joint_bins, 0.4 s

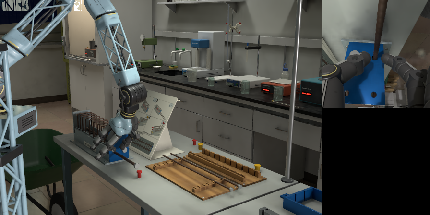R joints 50 41 -21 125 60 47 103, 341 -387 80, 34 33 -88, -70 71 -1, 18, tips 0 -22 175, 30 108 170, 0 19 178, -30 101 173. Torso joints 609. Base. Camera -1214 -828 621, 96 16 -23, 16 -99 0

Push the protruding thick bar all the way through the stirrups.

148 133 113 114 109 145 121 32 128 128 128 128 132 125 128 128 128 128 137 121 128 128 128 128
